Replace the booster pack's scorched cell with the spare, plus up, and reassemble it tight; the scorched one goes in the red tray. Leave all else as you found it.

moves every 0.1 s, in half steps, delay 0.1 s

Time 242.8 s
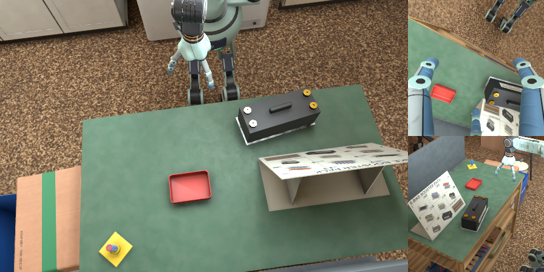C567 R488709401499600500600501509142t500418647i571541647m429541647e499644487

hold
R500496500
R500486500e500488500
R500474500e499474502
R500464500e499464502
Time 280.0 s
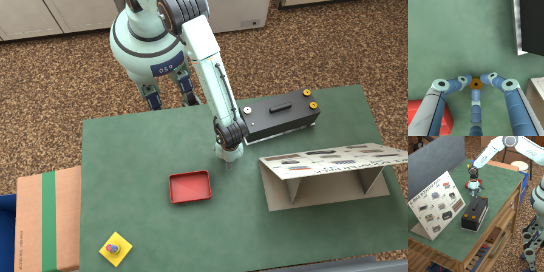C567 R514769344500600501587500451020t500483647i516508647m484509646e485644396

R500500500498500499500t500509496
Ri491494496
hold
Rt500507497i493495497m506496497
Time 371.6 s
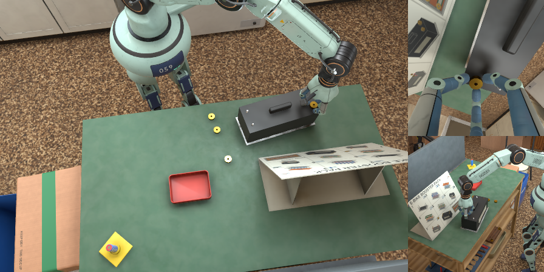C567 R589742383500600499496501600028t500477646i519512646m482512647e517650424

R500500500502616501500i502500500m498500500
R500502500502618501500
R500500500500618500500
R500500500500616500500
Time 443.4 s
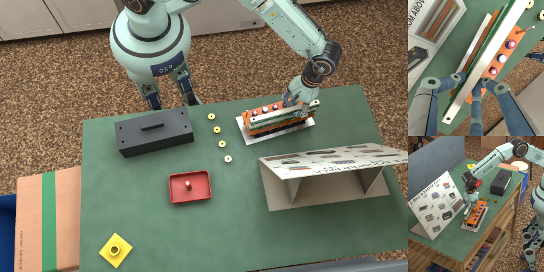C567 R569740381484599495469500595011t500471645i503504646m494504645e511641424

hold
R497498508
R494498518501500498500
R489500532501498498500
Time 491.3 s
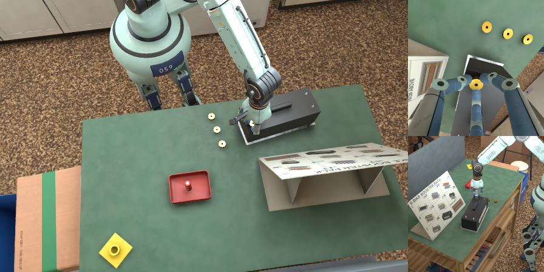C567 R535743367500600500517500599019t500483646i516507646m485509646e490626416

R499498502502618501500
R500498500502618501500t500515493
R500498500500618500500
R500498500500618500500
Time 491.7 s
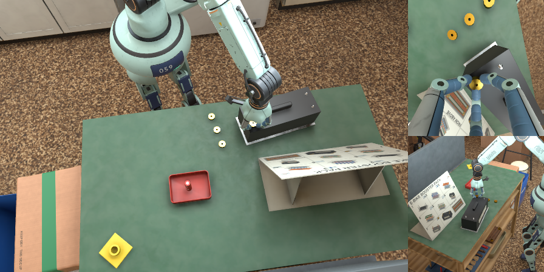C567 R535743367500600500581500558019t500483646i516508646m485509646e490626416

R500500500500618500500
R500500500500618500500
R500498500500618500500i479493489m519486488
R500498500501616498500
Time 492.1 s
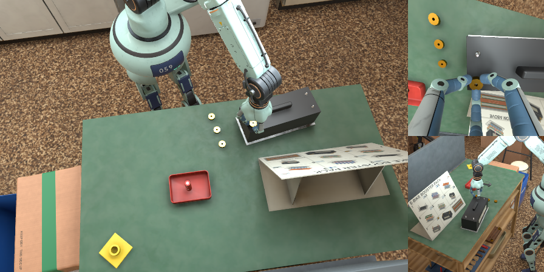C567 R535743367500600499596500472019t500483646i516508646m485509646e490626416

R500500500501618498500
R500500500500618500500
R500498500502616501500
R498500499502618501500
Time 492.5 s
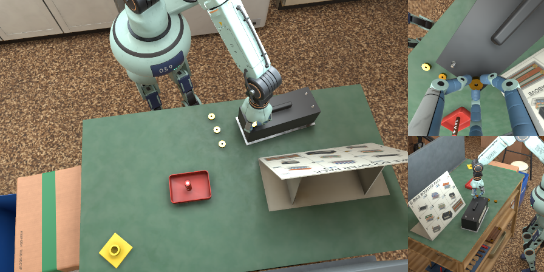C567 R535743367500600499539500408019t500483646i515508646m485508646e490626416

R498500499500616500500
R498500499500618500500
R498500499500618500500
R498500499500618500500
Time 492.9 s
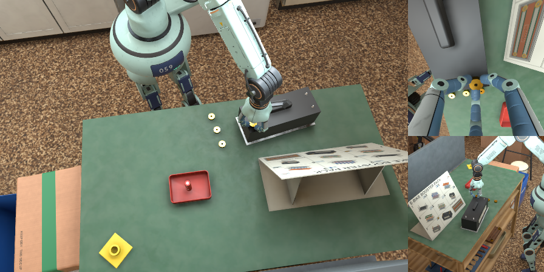C567 R536743367500600500452500412019t500483646i515508646m485508646e490626416

R497500500500616500500
R499500502500618500500
R499500502500618500500t500512494i484495492m515490491
R499500502500618500500t500504499i494498498m505496498
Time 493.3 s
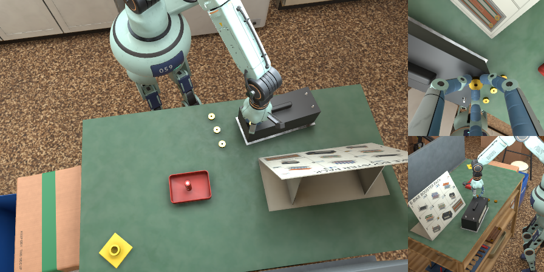C567 R536743367500600500402500483019t500483646i515508646m484508646e490626416

R499500502500600500500t500499500i501500500m499500500
R500500500500518500500t500497500i503502500m497501500
R500500500500428500500t500496500i504503500m496502500
R500500500500392500500
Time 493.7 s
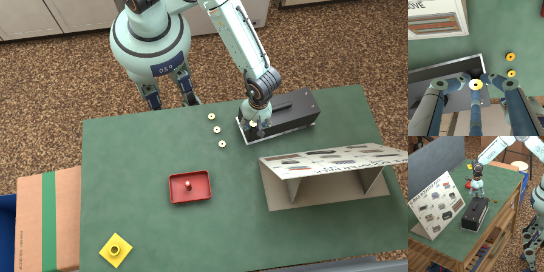C567 R535743367500600500408500539023t500480647i517509646m483509647e490626416

R500500500500384500500t500498500m497502500
R500500500500382500500t500499500i501501500
R500500500500382500500t500499500m499501500
R500500500498382499500i501501500m500501500
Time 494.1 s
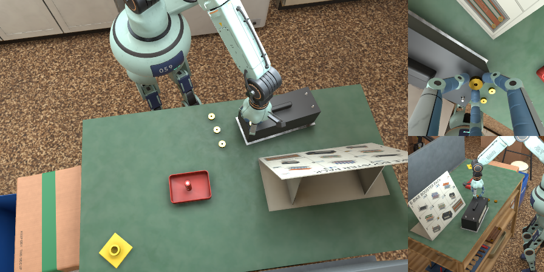C567 R535743367500600500411500455030t500477647i520511646m479511647e490626416

R500500500498384499500t500499500
R500500500500384500500
R500500500500382500500
R500500500500384500500
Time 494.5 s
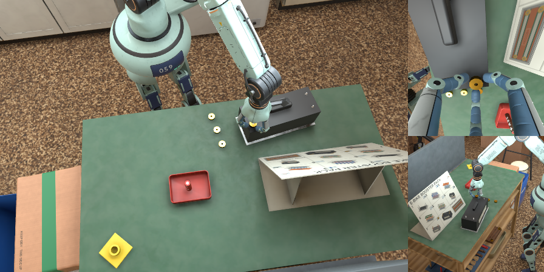C567 R535743367500600500479500402032t500476647i521512646m479512647e490626416

R500500500500382500500
R500500500500382500500
R500500500500384500500
R500500500500384500500
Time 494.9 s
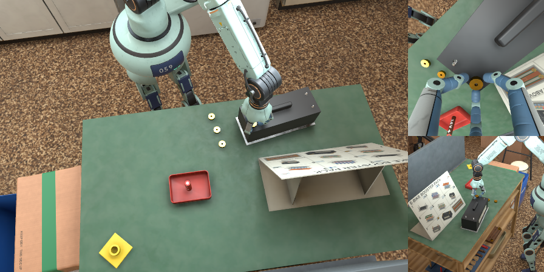C567 R535743367500600500572500431032t500476647i521512646m479512647e490626416

R500500500498384499500
R500500500498382499500
R500500500500382500500t500505500i496498500m505497500
R500500500500384500500
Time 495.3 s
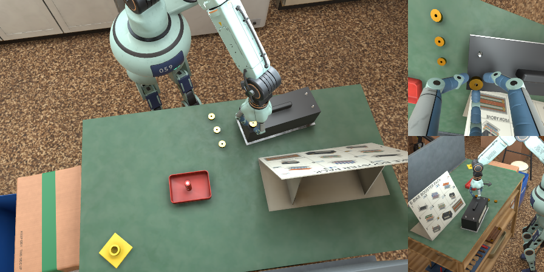C567 R535743367500600500599500513032t500476647i521512646m479512647e490626416

R500500500500392500500t500505500i496498500
R500500500500432500500t500505500i496498500m505497500
Rt500505500i496498500m501500499
Rt500501499i499499499m504500498
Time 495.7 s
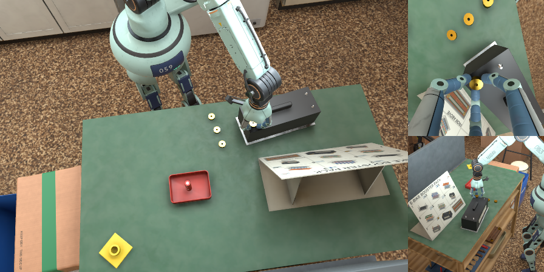C567 R535743367500600500573499568023t500481647i517510647m482508647e490626416

R500500500500500500500t500507496i492494495m511496494
Rt500513493i485490491m519491490
Rt500516492i480488488m523489487
hold
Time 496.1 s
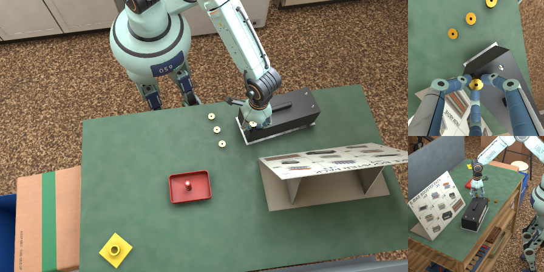C567 R535744367500600500572499569020t500483646i516509646m484508646e490626416

Rm521490488
R499498502500524500500
R499498502500566500500
R499500502500596500500
